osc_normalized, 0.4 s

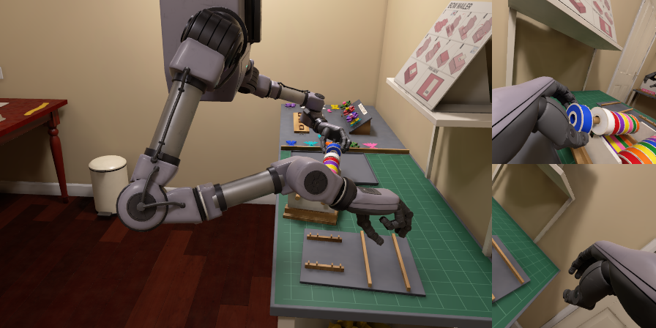R 410 -310 217, 42 0 -91, 88 25 41, 30, tips 15 24 124, 22 69 125, 5 69 126, -11 40 66, -27 38 59. L 377 401 142, -6 -83 -55, -94 24 -25, 52, tips 16 -12 125, 23 -79 126, 5 -79 126, -12 -43 55, -28 -40 51. Base. Camera 186 -1069 670, -9 92 -38, 100 9 0

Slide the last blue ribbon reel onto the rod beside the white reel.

[0.000, 0.000, 0.000, 0.000, 0.000, 0.000, 0.38, 0.000, 0.000, 0.000, 0.000, 0.000, 0.000, 0.000, 0.000, 0.000, 0.000, 0.000, 0.000, 0.000, 0.000, 0.000, -0.030, -0.178, -0.030, -0.014, 0.000, 0.014, 0.23, 0.000, 0.000, 0.000, 0.000, 0.000, 0.000, 0.000, 0.000, 0.000, 0.000, 0.000, 0.000, 0.000, 0.000, 0.000, 0.000, 0.000, 0.000]
